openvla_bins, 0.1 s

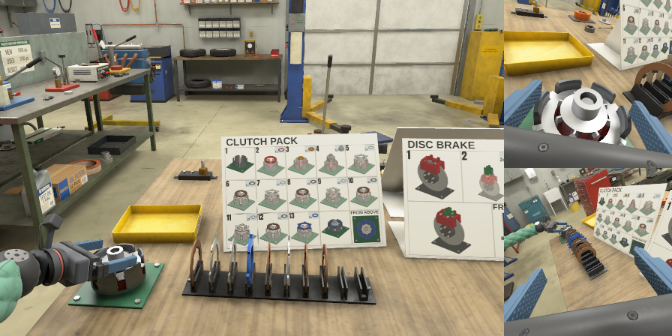R 547 -10 692, -90 9 43, 41 -19 89, 110. L -302 184 878, 57 -1 82, 81 19 -56, 110. Base. Camera 1359, -1 -94 -35

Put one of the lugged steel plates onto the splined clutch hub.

128 128 128 128 128 128 255 128 128 128 128 128 128 255 128 128 128
